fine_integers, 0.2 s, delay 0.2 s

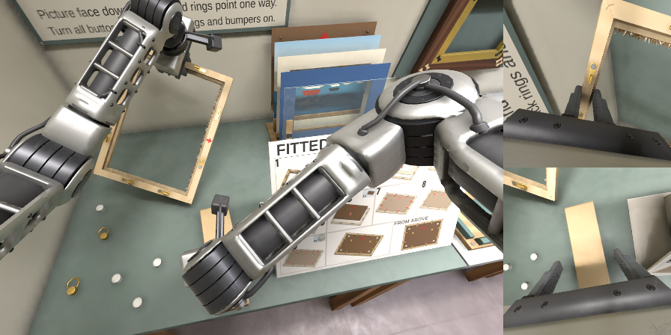R 275 83 74, 43 16 -89, 35 -94 0, 96. L 659 222 262, 66 15 -74, -75 25 -61, 21. Base. Head 5 50. Camera 117 7 532, 64 6 -77, 9 -100 0
27484,8317,7352,-29328,-5233,-7021,9595,65867,22239,26248,-15465,18963,-4184,2132,0,0,0,872,8715

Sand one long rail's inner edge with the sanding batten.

27460,8325,7329,-29329,-5237,-7008,9595,64230,16822,19397,-11769,24064,-2347,0,-4,-1,1,868,8711
